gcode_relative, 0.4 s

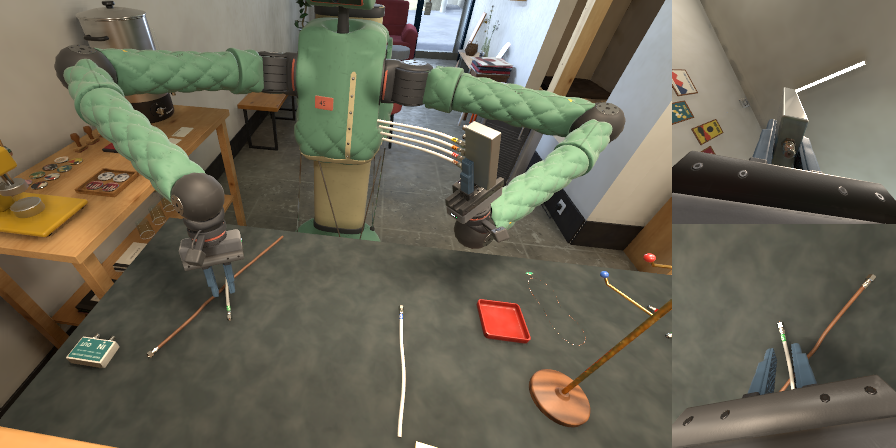R 846 -144 859, 21 11 -97, 44 -90 0, 22. L 683 323 1120, 18 -32 93, -59 72 36, 22. Camera 1231 132 1407, -75 -8 -65, -13 99 3

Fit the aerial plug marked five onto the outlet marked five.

T1 G91 G1 X17.2 Y8.4 Z-31.5 A-1.0 B2.1 C0.0 S22.3
T2 G91 G1 X0.8 Y-0.3 Z-0.5 A0.0 B0.0 C0.0 S0.1
